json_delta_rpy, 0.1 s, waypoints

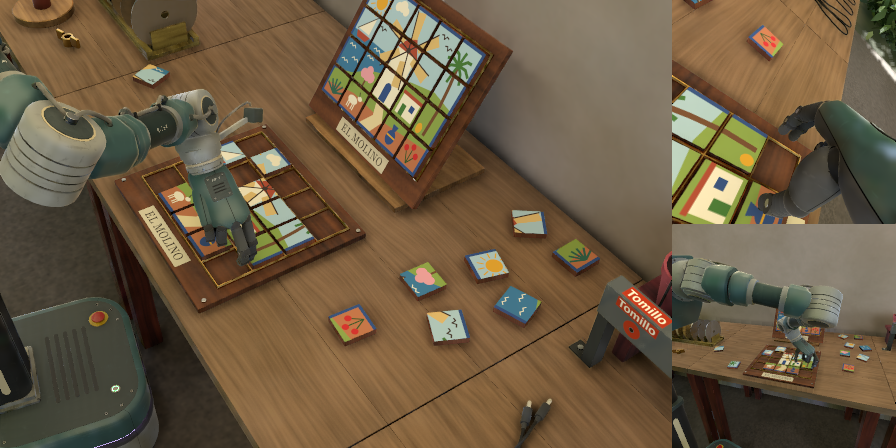R 393 -359 887, -1 10 -99, 16 -98 -10, 71, tips 14 3 124, 24 89 125, 7 90 126, -10 41 61, -22 39 56. Base. Camera 203 -1277 1848, 27 65 -71, 93 -37 1

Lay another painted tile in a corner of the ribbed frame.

{"arm": {"position": {"x": 51.3, "y": -76.8, "z": 2.3}, "rotation": {"roll": -3.4, "pitch": -0.7, "yaw": -1.4}, "grip": 0.75, "thumb": {"thumb_x": 0.1, "thumb_y": -0.9, "thumb_z": 0.0}, "index": {"index_x": 0.0, "index_y": 0.2, "index_z": 0.0}, "middle": {"middle_x": 0.0, "middle_y": 0.2, "middle_z": 0.0}, "ring": {"ring_x": 0.0, "ring_y": -1.2, "ring_z": 3.5}, "little": {"little_x": 0.0, "little_y": 0.0, "little_z": 2.0}}}
